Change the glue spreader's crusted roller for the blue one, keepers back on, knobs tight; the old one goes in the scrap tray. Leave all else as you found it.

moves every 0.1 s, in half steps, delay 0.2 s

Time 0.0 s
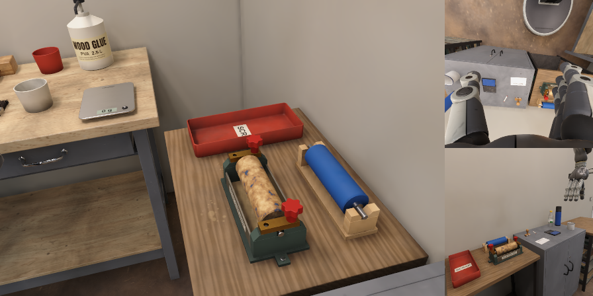C536 R455533275500600500471500596152t500408676i530590678m500590678r470590678e367432307

hold
B505500500
B516500500
B531500500
B544500500
B552500500
B554500500
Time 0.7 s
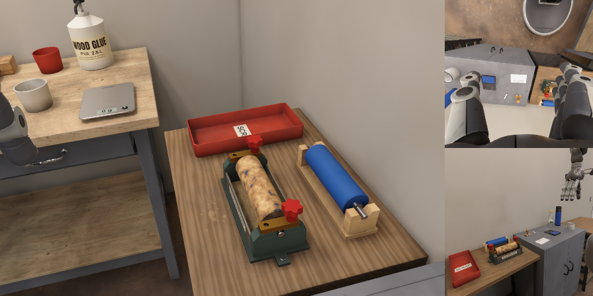C536 R466533278500600500471500596152t500408676i530590678m500590678r470590678e379432311

B551500501
B542500501
B529500500
B513500500
hold
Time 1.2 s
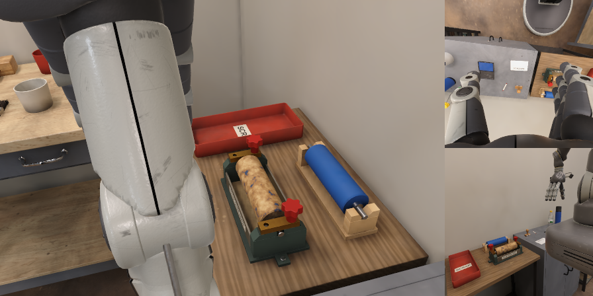C536 R491533286500600500471500596152t500408676i530590678m500590678r470590678e403432318

hold
hold
hold
hold
hold
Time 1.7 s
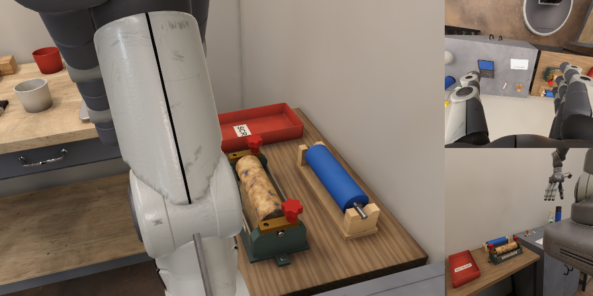C536 R491533286500600500471500596152t500408676i530590678m500590678r470590678e403432318

hold
hold
hold
Ri500504498r500504498
Ri500515493r500515493
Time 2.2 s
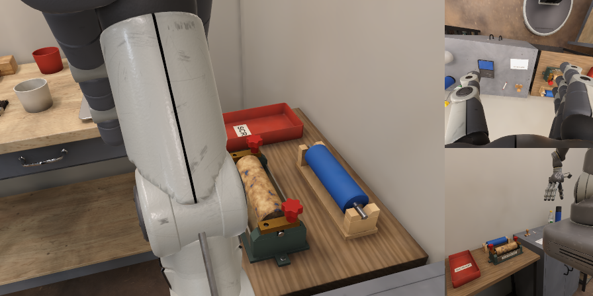C536 R491533286500600500471500596152t500408676i530590678m500590678r470590678e403432318

Ri500524487r500524487
Ri500527483r500527483
Ri500521485r500521485
hold
hold
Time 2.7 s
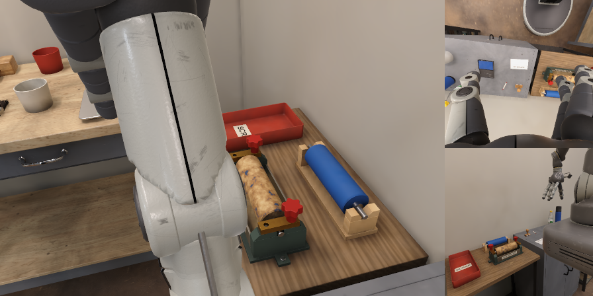C536 R491533286500600500471500596152t500407676i530619661m500590678r470619661e403432318

hold
R504504509500520500500t500503500m500498500
R508508518500542500500t500511500m500489500
R514514529500562500500t500512500m500488500
R517516535500578500500t500510499m500489499
